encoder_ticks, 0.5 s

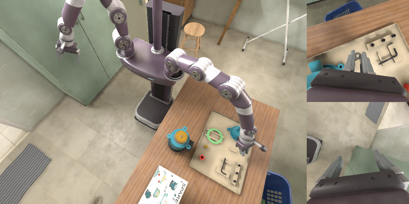R joints 43 -4 12 126 0 20 99, 323 -429 354, 32 -29 -90, 54 -73 42, 94. L joints 77 73 3 64 45 13 118, 241 786 77, 27 43 -86, 84 -54 -1, 20. Torso joints 745. Base. Camera 598 372 1004, -37 -25 -89, -50 87 -3
2535,1997,2190,3485,2053,2280,3175,94,2919,2880,2086,2780,2565,2201,3393,20,745,0,0,2048

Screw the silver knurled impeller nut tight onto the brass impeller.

2534,1996,2189,3485,2053,2281,3176,94,2886,2493,2386,2959,2856,2280,2881,0,745,0,0,2048
